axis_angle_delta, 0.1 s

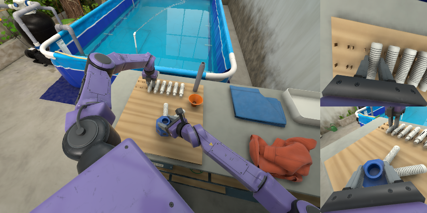R 355 292 95, 2 84 -54, 100 -3 0, 57. L 522 603 33, 9 6 -99, 57 -82 0, 30. Base. Head 47 53. Camera 101 55 678, 41 44 -80, 73 -68 0

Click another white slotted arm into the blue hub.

right position: 0.0 0.0 0.0; gripper: 2.5
left position: -0.1 0.0 0.0; gripper: 0.0
base: 0.0 0.0 0.0
head: -0.1 -0.1
